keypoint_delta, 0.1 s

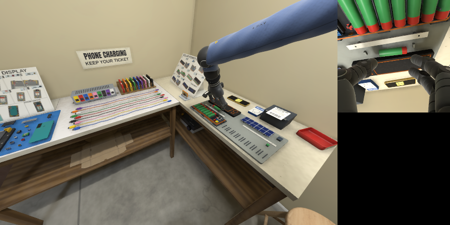R 336 416 657, 44 87 23, -30 -10 95, 69, tips 0 -47 177, 15 46 178, -15 45 178. Camera 475, 0 60 80, 100 0 0

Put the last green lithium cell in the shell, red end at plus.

R499504501499500503502501495t500500500i500500500m500500500
